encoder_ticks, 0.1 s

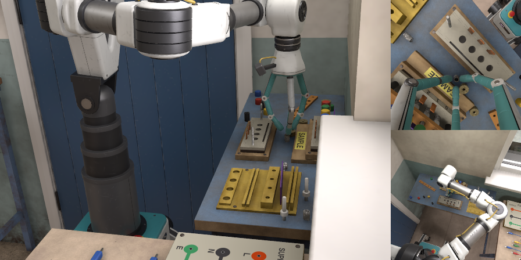R joints 96 39 -96 113 88 -84 -31, 565 -107 40, 0 0 -100, -26 97 0, 18, tips 0 -16 200, 14 8 199, -13 8 199. Torso joints 281. Base. Camera 668 -1287 569, -25 88 -41, 97 25 -7
3142,2489,951,3332,3048,1089,1696,18,0,-16,200,14,8,199,-13,8,199,281,0,0,2048

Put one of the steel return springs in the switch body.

3128,2491,943,3332,3031,1100,1697,18,0,-15,200,14,8,199,-13,8,199,281,0,0,2048
